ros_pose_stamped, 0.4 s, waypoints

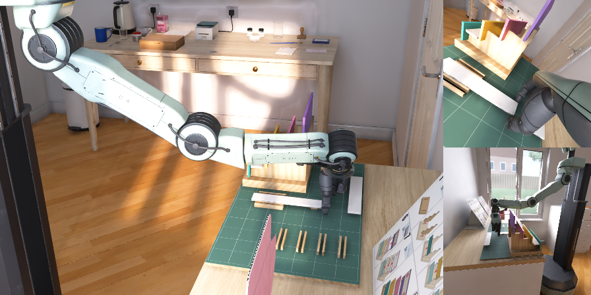R 750 105 28, -5 1 -100, 15 99 0, 27, tips 20 24 148, 20 88 150, 8 52 89, -13 49 79. Base. Camera 594 -1201 793, -9 90 -42, 100 9 -2
pose: {position: {x: 0.7504, y: 0.1054, z: 0.0276}, orientation: {x: -0.077, y: -0.997, z: -0.003, w: 0.023}}
gripper: {position: 0.0265}
thumb: {thumb_x: 0.0196, thumb_y: 0.0244, thumb_z: 0.1485}
index: {index_x: 0.0196, index_y: 0.0877, index_z: 0.1497}
middle: {middle_x: 0.0082, middle_y: 0.0523, middle_z: 0.0894}
ring: {ring_x: -0.0134, ring_y: 0.0486, ring_z: 0.0793}
base: {forward: 0.0000, left: 0.0000, turn_left: 0.000}

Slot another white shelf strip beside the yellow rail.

pose: {position: {x: 0.7505, y: 0.1054, z: 0.0296}, orientation: {x: -0.077, y: -0.997, z: -0.002, w: 0.023}}
gripper: {position: 0.0173}
thumb: {thumb_x: 0.0197, thumb_y: 0.0280, thumb_z: 0.1479}
index: {index_x: 0.0203, index_y: 0.0842, index_z: 0.1492}
middle: {middle_x: 0.0083, middle_y: 0.0517, middle_z: 0.0877}
ring: {ring_x: -0.0134, ring_y: 0.0486, ring_z: 0.0777}
base: {forward: 0.0001, left: 0.0000, turn_left: 0.000}
